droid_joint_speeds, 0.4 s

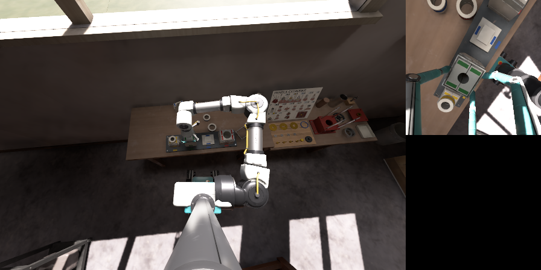R joints 99 12 -100 105 -84 80 85, 361 97 147, -1 0 -100, -99 -11 1, 72, tips 0 -68 198, 25 14 199, -27 13 199. Torso joints 403. Base. Camera 46 -3 1062, 36 1 -93, 1 -100 0

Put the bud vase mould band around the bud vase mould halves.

[-0.03, -0.01, -0.03, -0.01, -0.04, -0.02, 0.01, 0.68, 0.000, 0.000, 0.000, 0.000, 0.000, 0.000, 0.000, 0.000, 0.000, 0.000, 0.000, 0.000, 0.000]
